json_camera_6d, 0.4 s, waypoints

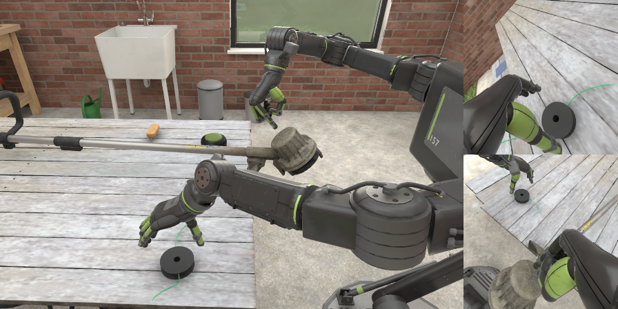R 116 -82 853, 40 88 25, -91 42 -4, 0, tips 21 44 81, 18 48 125, 6 44 74, -10 40 66, -22 39 60. L -130 191 711, -1 85 52, 98 10 -15, 96, tips 16 12 123, 21 -102 125, 4 -107 126, -12 -107 121, -28 -105 102. Camera 620, 0 -85 -52
{"right": {"position": [0.116, -0.082, 0.853], "rotation": [0.139, 0.210, -0.968, -0.908, 0.418, -0.040], "gripper": 0.000, "thumb": [0.021, 0.044, 0.081], "index": [0.018, 0.048, 0.125], "middle": [0.006, 0.044, 0.074], "ring": [-0.010, 0.040, 0.066], "little": [-0.022, 0.039, 0.060]}, "left": {"position": [-0.130, 0.191, 0.711], "rotation": [0.176, -0.516, 0.838, 0.984, 0.096, -0.147], "gripper": 0.096, "thumb": [0.016, 0.012, 0.123], "index": [0.021, -0.102, 0.125], "middle": [0.004, -0.107, 0.126], "ring": [-0.012, -0.107, 0.121], "little": [-0.028, -0.105, 0.102]}}

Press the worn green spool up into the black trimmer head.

{"right": {"position": [0.117, -0.082, 0.853], "rotation": [0.131, 0.205, -0.970, -0.909, 0.415, -0.035], "gripper": 0.000, "thumb": [0.021, 0.045, 0.081], "index": [0.017, 0.048, 0.125], "middle": [0.006, 0.044, 0.074], "ring": [-0.010, 0.040, 0.066], "little": [-0.022, 0.039, 0.060]}, "left": {"position": [-0.127, 0.239, 0.740], "rotation": [0.210, -0.517, 0.830, 0.978, 0.103, -0.183], "gripper": 0.095, "thumb": [0.015, 0.004, 0.125], "index": [0.021, -0.103, 0.125], "middle": [0.004, -0.106, 0.126], "ring": [-0.012, -0.102, 0.121], "little": [-0.028, -0.101, 0.104]}}
